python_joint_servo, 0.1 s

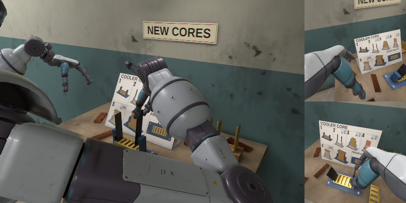R joints 83 43 -46 123 59 -86 74, 659 -59 201, -17 43 -89, 98 -1 -19, 21, tips 21 29 153, 23 84 155, 9 56 79. L joints 55 61 -6 119 73 -78 41, 663 334 254, 0 -42 -91, -100 0 0, 119, tips 21 14 152, 30 -130 154, 6 -130 154. Torso joints 415. Base. Camera -34 -603 612, 76 53 -38, 57 -82 -1
right.servo_j([1.445, 0.754, -0.811, 2.140, 1.038, -1.508, 1.289])
right.gripper.move(0.021)
right.move_thumb(0.021, 0.029, 0.153)
right.move_index(0.023, 0.084, 0.155)
right.move_middle(0.009, 0.056, 0.079)
left.servo_j([0.960, 1.069, -0.101, 2.084, 1.279, -1.360, 0.720])
left.gripper.move(0.119)
left.move_thumb(0.021, 0.014, 0.152)
left.move_index(0.030, -0.130, 0.154)
left.move_middle(0.006, -0.130, 0.154)
torso.move(0.415)
base.move(0.000, 0.000, 0.000)

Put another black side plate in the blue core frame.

right.servo_j([1.434, 0.755, -0.824, 2.124, 1.023, -1.483, 1.278])
right.gripper.move(0.006)
right.move_thumb(0.022, 0.037, 0.152)
right.move_index(0.024, 0.076, 0.153)
left.move_thumb(0.021, 0.013, 0.152)
